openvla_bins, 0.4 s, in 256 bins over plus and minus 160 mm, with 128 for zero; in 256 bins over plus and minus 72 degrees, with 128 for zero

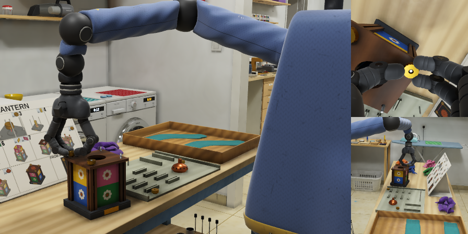R -296 109 1250, -2 98 19, -96 -8 29, 11, tips 0 -18 158, 15 15 159, -15 15 160. Camera 506, 2 -98 -19

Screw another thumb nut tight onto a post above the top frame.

128 128 129 128 127 128 24 128 122 130 128 133 130 128 133 130
